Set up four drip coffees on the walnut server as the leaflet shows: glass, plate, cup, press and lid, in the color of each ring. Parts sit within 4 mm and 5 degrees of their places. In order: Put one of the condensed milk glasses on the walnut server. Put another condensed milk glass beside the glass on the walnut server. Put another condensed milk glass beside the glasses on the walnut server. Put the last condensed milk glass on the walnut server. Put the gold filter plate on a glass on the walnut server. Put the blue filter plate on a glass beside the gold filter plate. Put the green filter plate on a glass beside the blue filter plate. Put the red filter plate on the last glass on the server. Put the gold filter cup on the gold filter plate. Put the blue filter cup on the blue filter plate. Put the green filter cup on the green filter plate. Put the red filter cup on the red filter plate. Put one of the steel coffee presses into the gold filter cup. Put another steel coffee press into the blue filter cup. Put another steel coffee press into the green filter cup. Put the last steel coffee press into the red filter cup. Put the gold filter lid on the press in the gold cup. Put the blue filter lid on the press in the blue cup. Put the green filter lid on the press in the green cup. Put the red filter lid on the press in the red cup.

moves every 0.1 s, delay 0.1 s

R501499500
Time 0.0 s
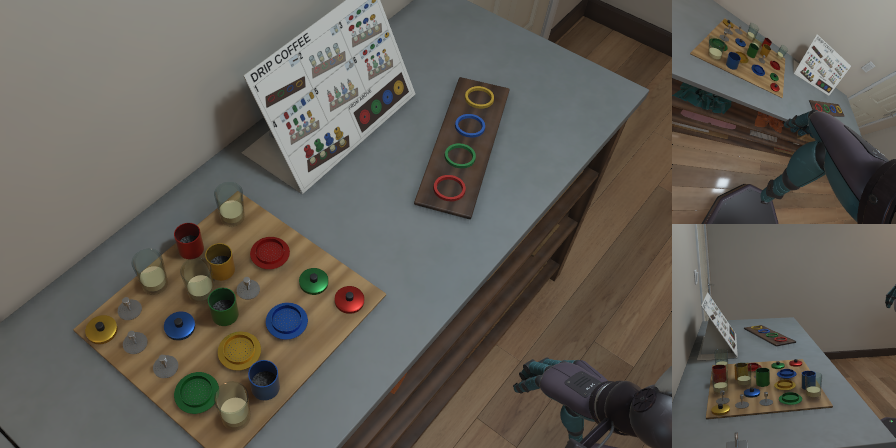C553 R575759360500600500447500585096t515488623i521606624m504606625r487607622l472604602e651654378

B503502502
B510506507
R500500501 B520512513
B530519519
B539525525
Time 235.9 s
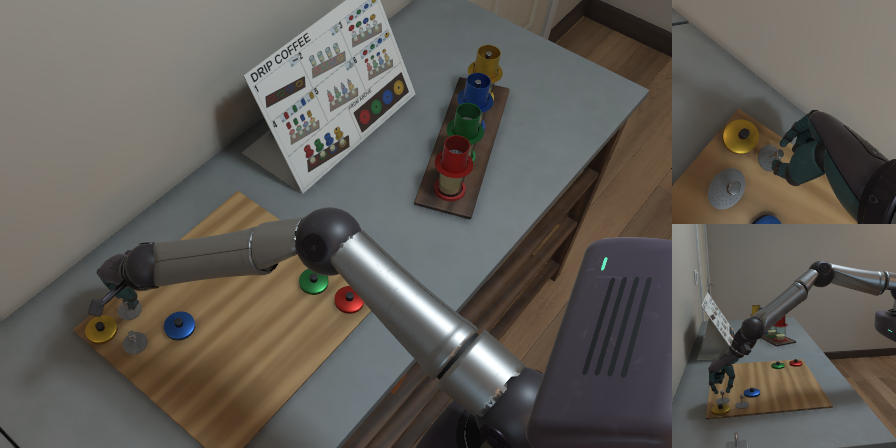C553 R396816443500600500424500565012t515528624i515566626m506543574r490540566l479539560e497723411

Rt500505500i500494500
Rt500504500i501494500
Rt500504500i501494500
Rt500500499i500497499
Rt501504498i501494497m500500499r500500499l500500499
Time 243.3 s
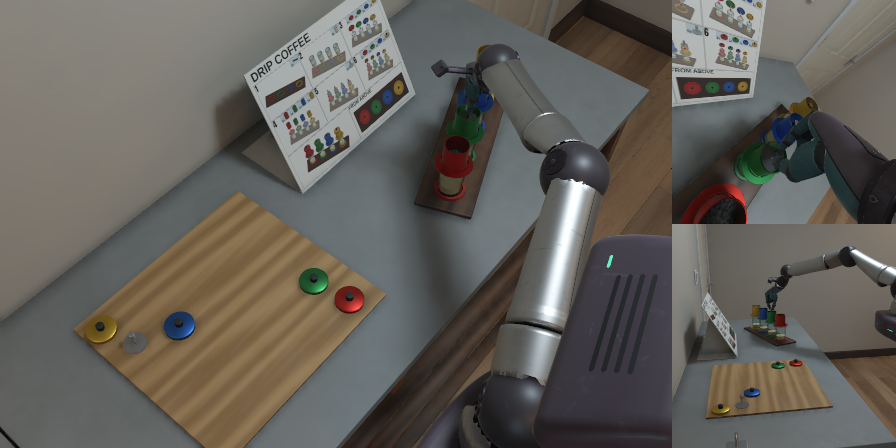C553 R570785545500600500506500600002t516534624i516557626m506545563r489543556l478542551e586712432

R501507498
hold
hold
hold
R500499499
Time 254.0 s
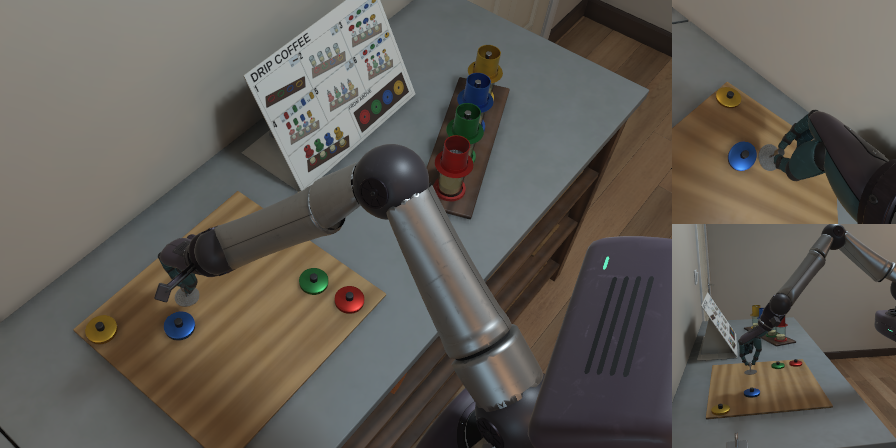C553 R433798443500600501428499569001t515536624i516560625m507545563r490542556l478541551e520687411

R565485537499512500500e538478502
R564485536500512500500e536479500
R565486536500512500500e535481498
R565486536500512500500e535483498
R565486536500513500500e534485497
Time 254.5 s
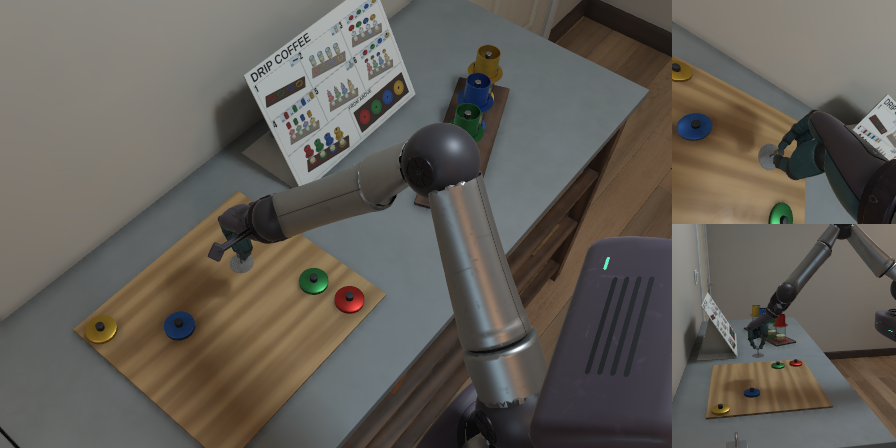C553 R456792457500600500439500579001t516536624i516560625m507545563r489543556l478542551e532680411

R564485536500513500500e534486497
R564485536500514500500e533488498
R564485536500514499500e533490498
R564485536500514499500e534492499
R564486536500513499500
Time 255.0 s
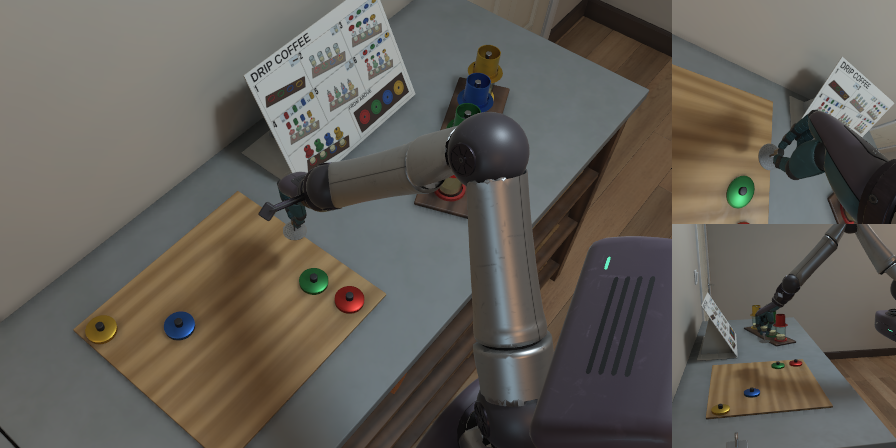C553 R484786474500600500457500590001t516536624i516560625m507545563r489543556l478542551e549673409

R564485536500513500500
R564485536500513500500
R564485536500513500500
R564485536500513500500e536503502
R565485536500513500500e536505502
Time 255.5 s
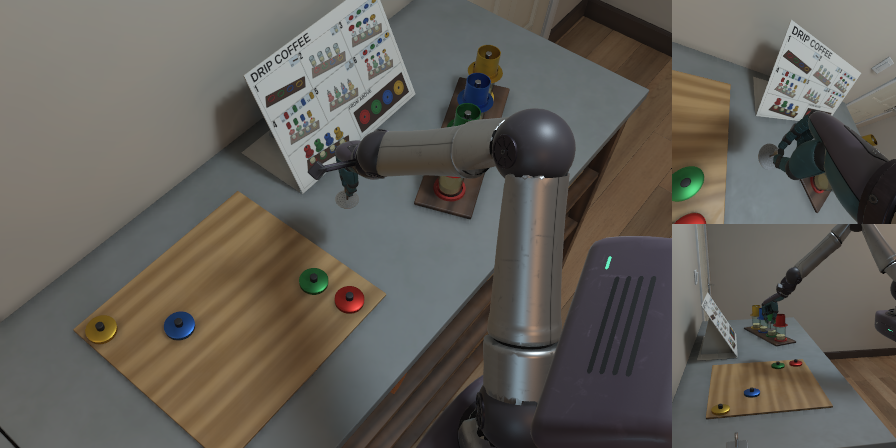C553 R510780489500600500474500596001t516536624i516560625m507545563r489543556l478542551e562672409

R565485536500512500500e536507503
R564485536500511500500e534508503
R564485536501511500500e533509504
R564486536501510500500
R564487536500510500500
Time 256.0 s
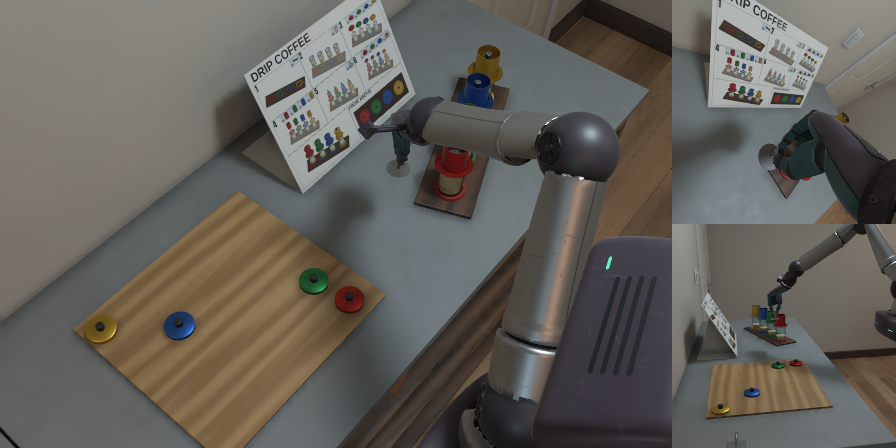C553 R535775504500600500489500599001t516536624i516560625m507545563r489543556l478542551e577675411

R563488535500509500500
R559491533500508500500t502510497i501491497
R552496528501506500500
R543502523501505499500e520519509
R531507515e515517508
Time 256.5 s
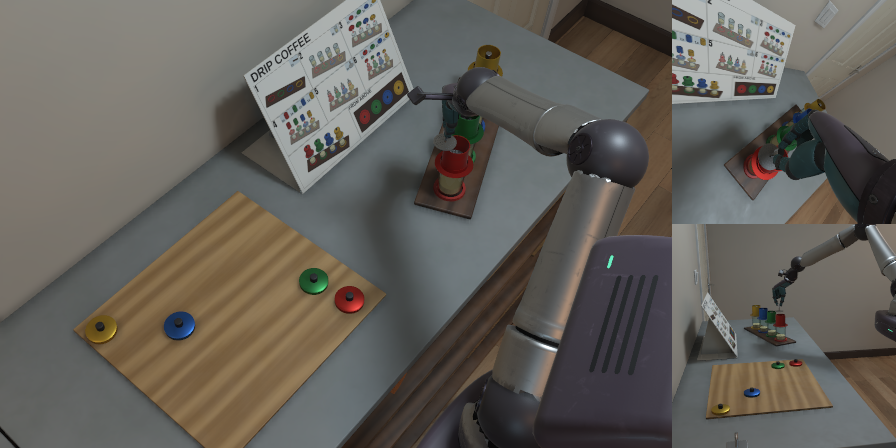C553 R558772517500600500500500600001t516536624i516560625m507545563r489543556l478542551e587682414

R518509508e509512507
R508508503e503507504
Re500503503
R501502499
hold
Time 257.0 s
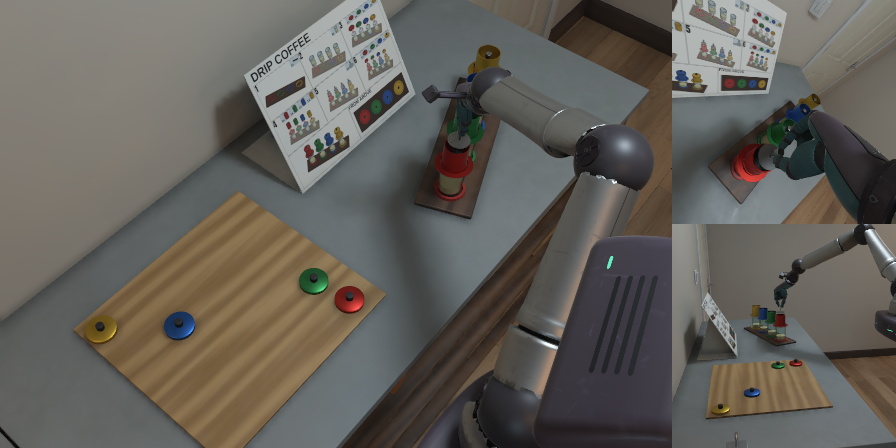C553 R562775520500600500501500600001t516536624i516560625m507545563r489543556l478542551e589686416

hold
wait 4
R499498498
R498498497
hold
hold
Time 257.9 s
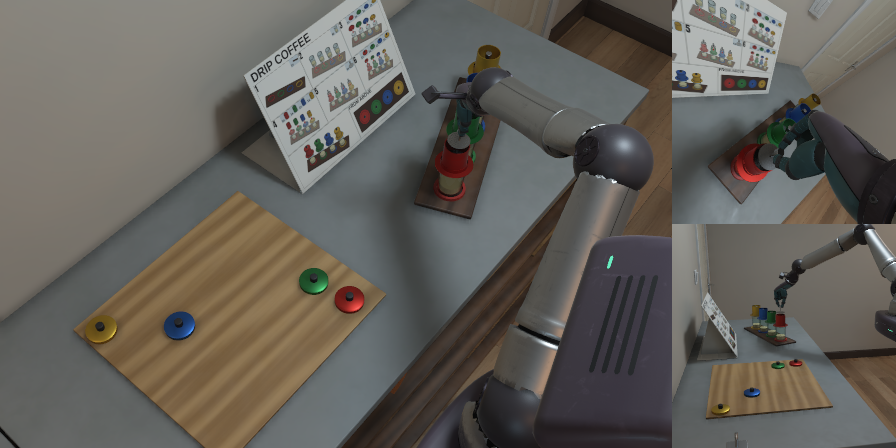C553 R562775520500600500501500600001t516536624i516560625m507545563r489543556l478542551e589685416

hold
R500501498500500501500
R500504499
R500507499
R500508499500500500500
R500508499
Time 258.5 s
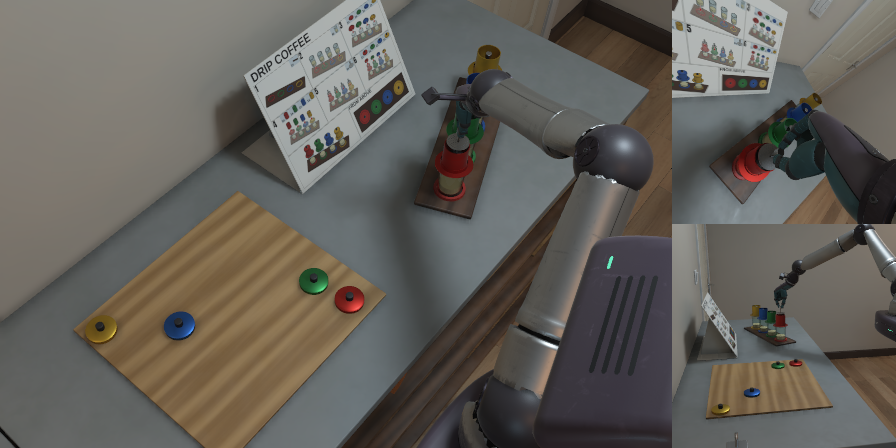C553 R562777520499600500501500600001t516536624i516560625m507545563r489543556l478542551e589686416

R500509498
R500513498
R500516498
R500520498
R500521499
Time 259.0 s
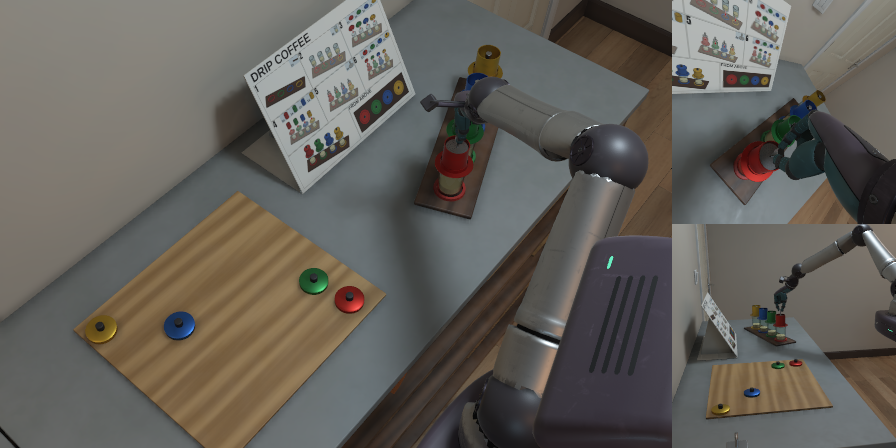C553 R562782520500600500501500600001t516536624i516560625m507545563r489543556l478542551e588688418

R501519498
R500514498
R501508498
hold
R500500499
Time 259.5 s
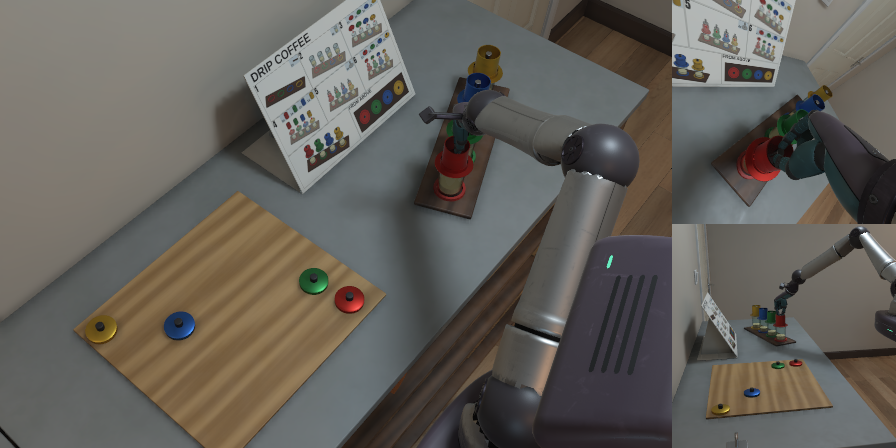C553 R562789520500600500501500600001t516536624i516560625m507545563r489543556l478542551e587690420

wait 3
Rt501508498i501493498
R500498498t500503499i500498499
R500496498t500499500i500501500
R500494498t500497500i500503500
R500494499
hold
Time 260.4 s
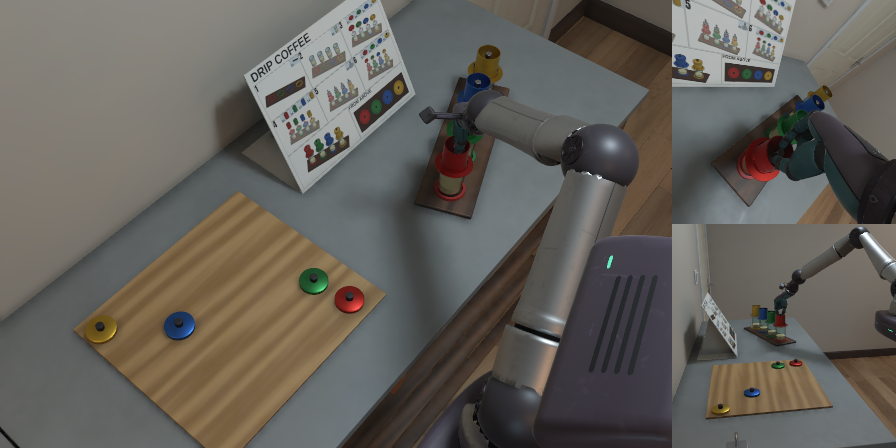C553 R562788520500600500501500600005t516533624i516563625m507545563r489543556l478542551e587690420

Rt500497500i500499500m500499503r500499502l501499502
Ri499500500m500499506r500499503l500499503
Rm499499508r500500505l501498506
Rm499500505r500499506
Rm500499503
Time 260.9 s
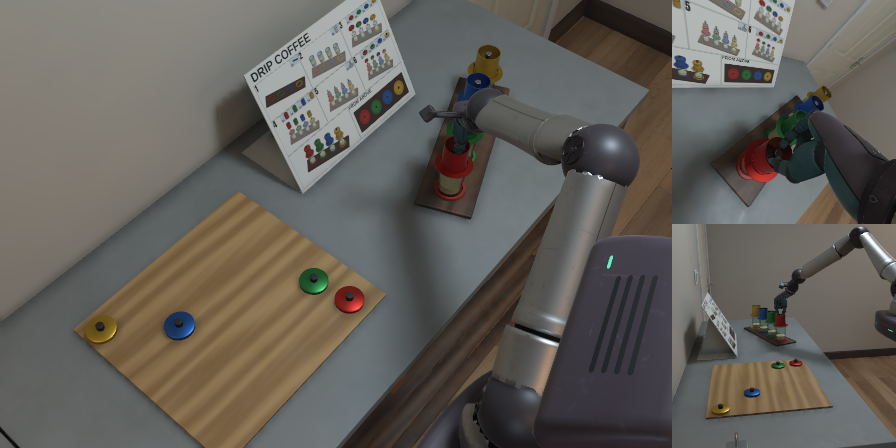C553 R562788520500600500501500600008t516531624i515563625m506543570r490542561l478540556e587689420

R500497498m500500502l500500502
R500493498
R500487498r500500501
R500481498
R500481498m500500501r500500501l501499501
